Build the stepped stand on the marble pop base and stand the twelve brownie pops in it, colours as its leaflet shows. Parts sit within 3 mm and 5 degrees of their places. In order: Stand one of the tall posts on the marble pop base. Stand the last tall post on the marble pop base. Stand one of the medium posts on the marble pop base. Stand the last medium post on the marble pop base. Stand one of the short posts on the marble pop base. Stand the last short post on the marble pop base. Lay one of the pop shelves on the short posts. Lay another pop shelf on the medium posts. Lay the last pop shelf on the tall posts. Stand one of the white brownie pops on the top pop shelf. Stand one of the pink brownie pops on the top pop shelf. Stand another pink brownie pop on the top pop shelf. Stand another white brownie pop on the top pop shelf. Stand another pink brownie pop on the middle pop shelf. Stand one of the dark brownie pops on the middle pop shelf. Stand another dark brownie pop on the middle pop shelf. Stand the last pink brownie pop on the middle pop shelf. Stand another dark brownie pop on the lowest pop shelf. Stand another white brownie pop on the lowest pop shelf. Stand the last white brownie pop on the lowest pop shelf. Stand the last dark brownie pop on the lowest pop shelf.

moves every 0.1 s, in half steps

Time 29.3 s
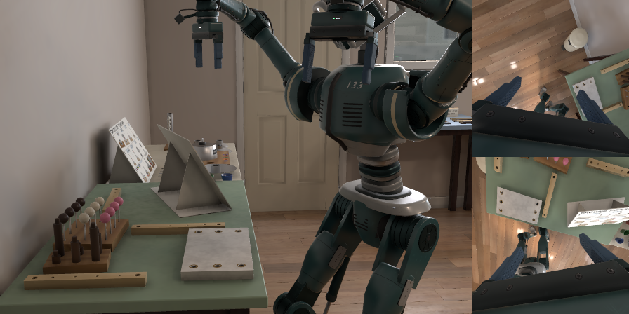C512 R475514646501600499448501585110e511480708 L544517500488598483416500555110e620491517

B562495526
B555495523
B547496520
B539497517
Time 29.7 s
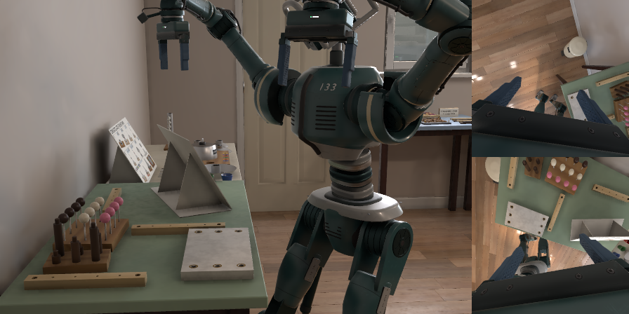C512 R453514627501600499442501581110e485480691 L532517486490598482413500549110e607491508

B530498513
B519498508
hold
hold
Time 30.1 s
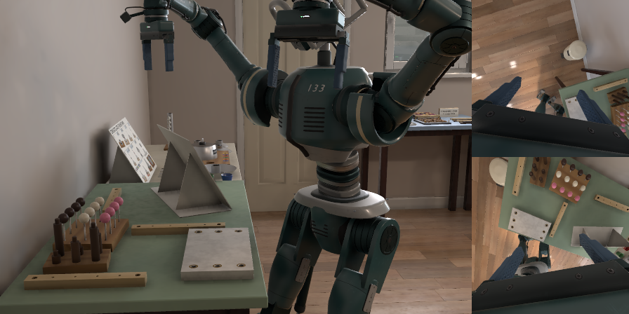C512 R445514619501600500440501580110e476480684 L528518480490598482411500546110e602491504

hold
hold
hold
hold
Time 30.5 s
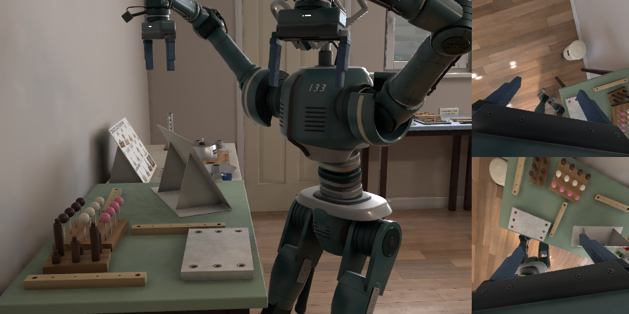C512 R446514619501600499440501580110e476480684 L529517480490598482412500547110e603491505

hold
hold
hold
E500502
E503518
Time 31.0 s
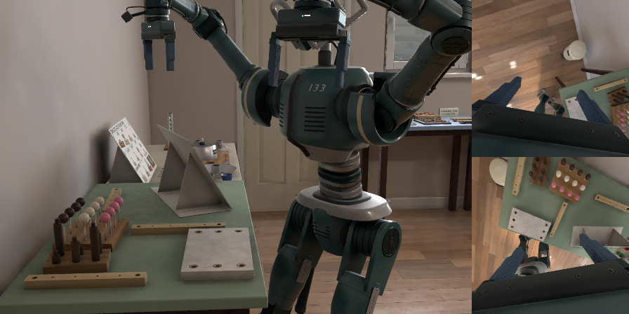C512 R446514619501600499440501580110e476480684 L529517480490598482411500547110e603491505

E507546
E510575
E512588
E510577
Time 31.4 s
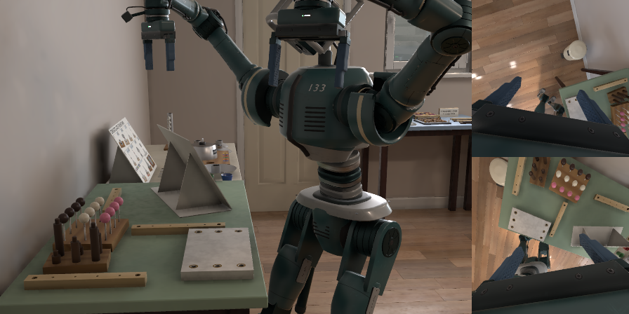C512 R446514619501600499440501580110e476480684 L529517480490598482411500547110e603491505

hold
hold
hold
hold
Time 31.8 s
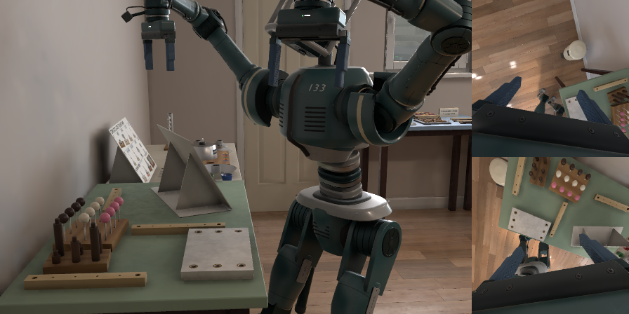C512 R446514619501600499440501580110e476480684 L529517480490598482411500547110e603491505

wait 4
R500500502
R499500508
R497498518500502500500
R495498526498504500500e509502520
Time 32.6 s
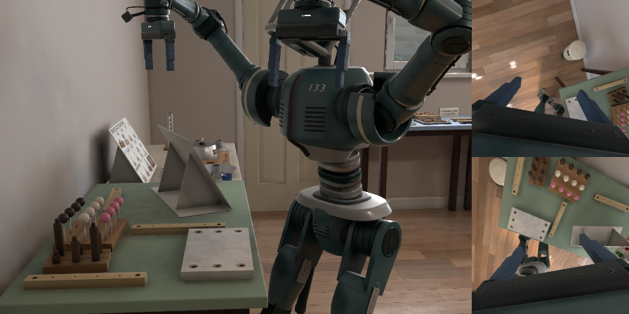C512 R446514621501600499440501580110e476480685 L529517480490598482411500547110e603491505

R496498534498504500500e514502525
R495498540498504500500e515506529
R496500546498506500500e514510533
R495502552498506498500e517512540
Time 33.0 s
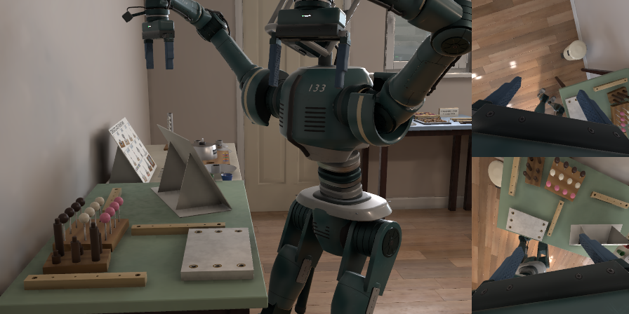C512 R445514629501600497443503582110e479482691 L529517480490598482411500547110e603491505

R497504558496506497500e518516544
R499508563494504497500e520520548
R500512565495504495500e519526550
R503516564495504493500e517530550
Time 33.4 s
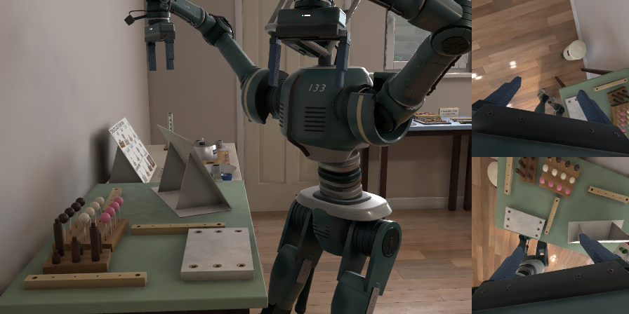C512 R444515641503600494446507584110e483486702 L529517480490598482412500547110e603491505

R507524564494502491500e517536552
R509530563490502490500e517544554
R510536557488504488500e513552551
R512544547486504485500e506560546
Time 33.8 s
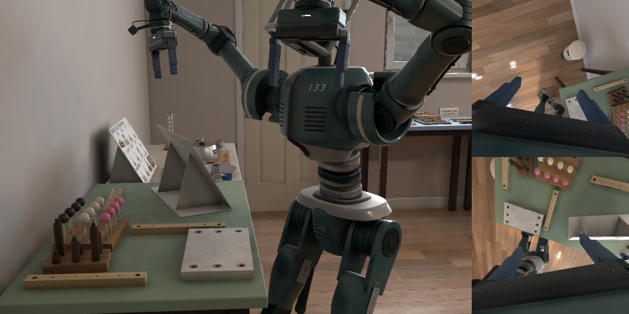C512 R446521654511598486448517584110e486495713 L529517480490598482412500547110e603491505

R512552537485506481500e498568542
R512560523484510477500
R514566503483514470500
R517570483482516466500e468594517
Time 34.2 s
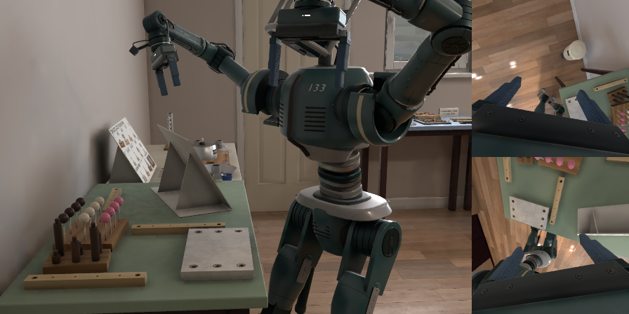C512 R449534658525593473458535584110e485511721 L529517480490598482412500547110e603491505

R521568461485516461500e455604504
R523564439491514458500e442600485
R528558424498512457500e436588470
R530550412503506462500e433582453
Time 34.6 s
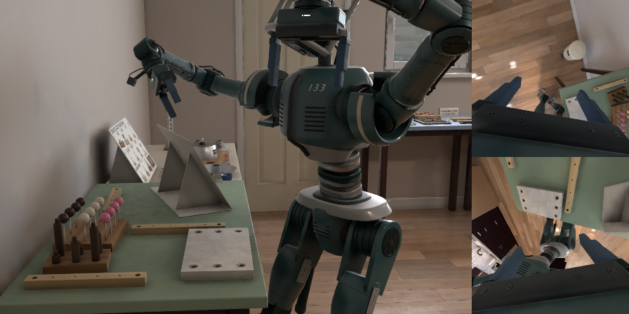C512 R454547646548580464479550584110e474531719 L529517480490598482411500547110e603491505

R532544404506502469500e430574440
R528540403508498479500e437546435
R524538405510496490500e444522437
R513540409508496499500e451506436
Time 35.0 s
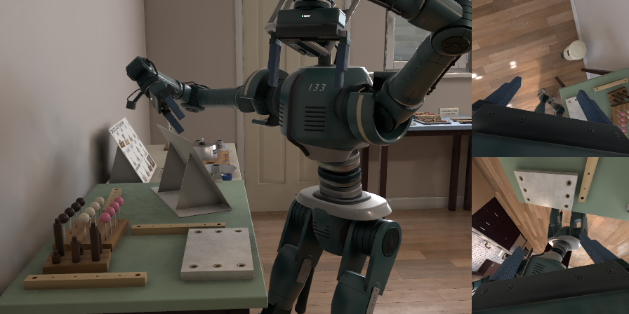C512 R460554629560573469486548586110e460542705 L529517480490598482411500547110e603491505

R504544413507498507500e459498444
R496548422504498513500e467488449
R491550427503496519500e469482448
R486550434502496523500e474478453
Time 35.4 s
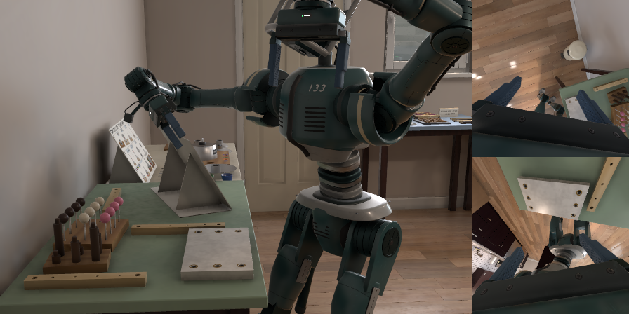C512 R461564611557578475481542589110e452541693 L529517480490598482411500547110e603491505

R483550440502496525500e478474455
R481548446503494527500e482468456 Le502496500
R478544453505494529500e483464458 Le502498502
R475540461505494529500e488462463
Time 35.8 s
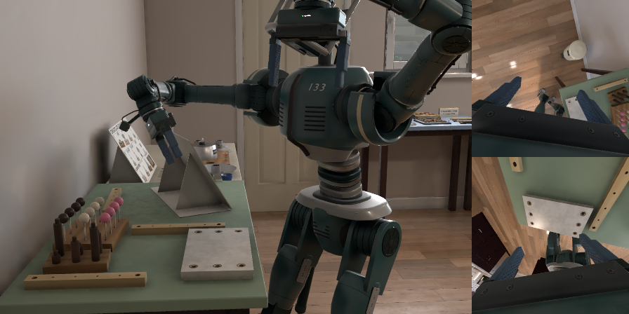C512 R457575598540589480469534589110e448534683 L529517480490598482411500547110e603491505

R471536468505492529500e491460462
R470532474505492529500e494460466
R469528480505494529500e497460471
R466524486505494527500e499460471
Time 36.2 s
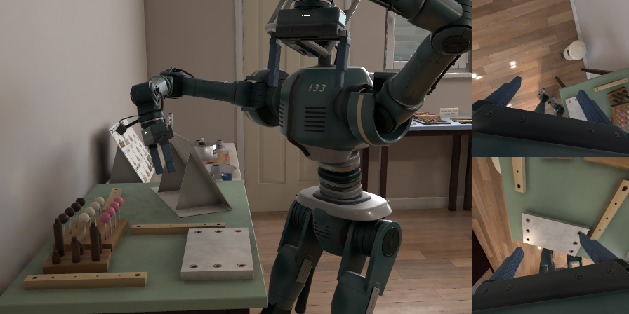C512 R451582593522596485458523588110e447526676 L529517480490598482411500547110e603491505

R463520489505492527500e501462474
R465516494504492525500e504464480
R466512496504494523500e505466485
R465508500504496521500e505468485
